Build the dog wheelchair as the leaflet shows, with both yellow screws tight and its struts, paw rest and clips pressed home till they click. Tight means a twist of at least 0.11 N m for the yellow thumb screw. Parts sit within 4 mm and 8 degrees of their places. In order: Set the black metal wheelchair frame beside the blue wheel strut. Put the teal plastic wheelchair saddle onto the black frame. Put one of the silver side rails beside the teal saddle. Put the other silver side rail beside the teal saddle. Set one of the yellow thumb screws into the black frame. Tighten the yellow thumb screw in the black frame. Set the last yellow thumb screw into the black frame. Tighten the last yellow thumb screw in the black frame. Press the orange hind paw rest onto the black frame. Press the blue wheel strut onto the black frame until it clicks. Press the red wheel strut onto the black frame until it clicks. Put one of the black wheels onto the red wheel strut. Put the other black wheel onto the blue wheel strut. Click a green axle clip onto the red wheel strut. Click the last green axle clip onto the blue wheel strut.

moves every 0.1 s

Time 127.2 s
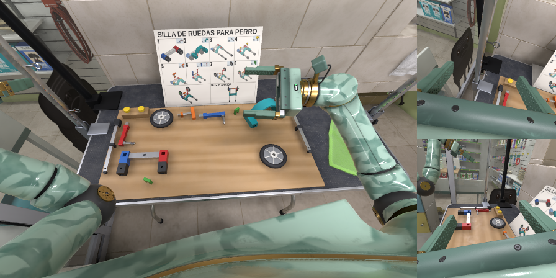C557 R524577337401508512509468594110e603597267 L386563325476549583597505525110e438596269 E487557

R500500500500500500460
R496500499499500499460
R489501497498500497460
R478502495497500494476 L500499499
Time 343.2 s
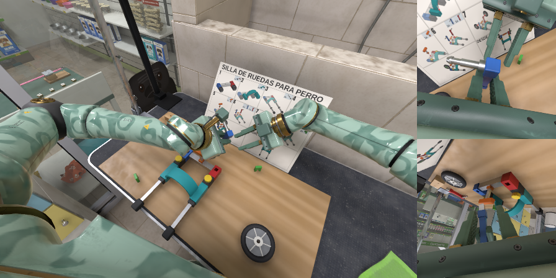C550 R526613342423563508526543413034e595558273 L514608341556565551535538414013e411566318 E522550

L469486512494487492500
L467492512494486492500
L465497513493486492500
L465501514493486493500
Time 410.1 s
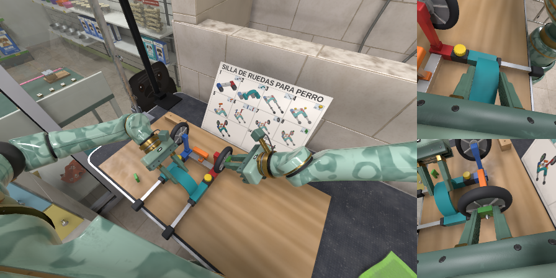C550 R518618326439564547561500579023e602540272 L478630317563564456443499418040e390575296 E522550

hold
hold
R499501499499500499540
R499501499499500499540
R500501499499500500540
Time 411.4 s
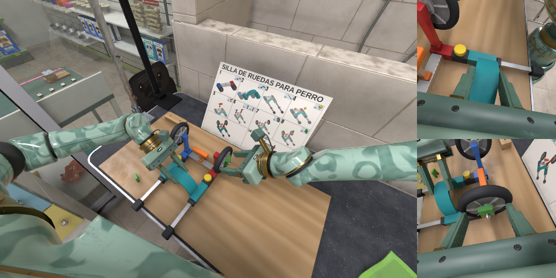C550 R518618326439564547561500579066e602539272 L478630317563564456443499418040e390575296 E522550

R510485492
R512478490
R507473490
R497471492
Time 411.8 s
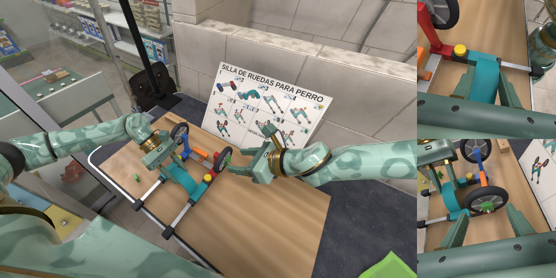C550 R522610323439564547561500579066e606531269 L478630317563564456443499418040e390575296 E522550

R482474495499499499500
R468478497
R458486497
R453493496
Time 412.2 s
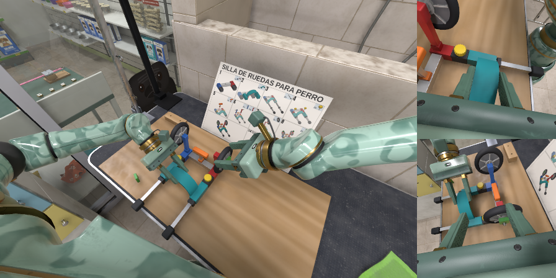C550 R510599320439565545560500580066e597521273 L478630317563564456443499418040e391575296 E522550

R452499496
R452504496e465514519
R456511496
R461518496
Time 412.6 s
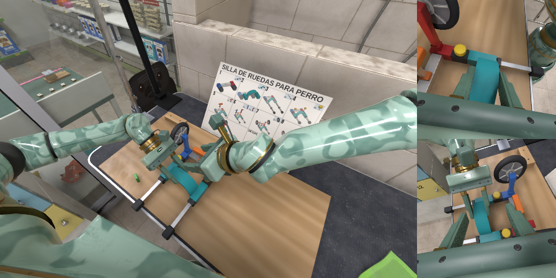C550 R491601319439565545560501580066e581526281 L478630317563564456443499418040e391575296 E522550

R469526497
R478531497
R488527498
R495519499
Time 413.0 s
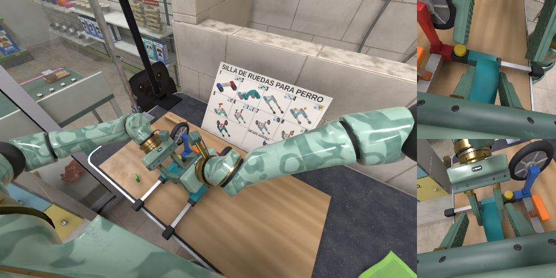C550 R479612318440566545560501580066e572539285 L478630317563564456443499418040e391575296 E522550

R499510499
hold
hold
hold
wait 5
